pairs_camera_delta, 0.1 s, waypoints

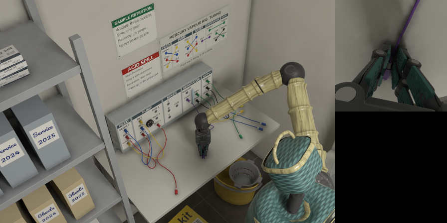R 196 219 1912, 7 74 67, 100 -3 -7, 13. Base. Camera 1539, -7 -70 -71

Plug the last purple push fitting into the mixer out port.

position x=-3 y=-28 z=-19 rotation rx=+0.0 ry=+0.1 rz=+0.2 grip=-13 | base forward=+0 left=+0 turn_left=+0.0
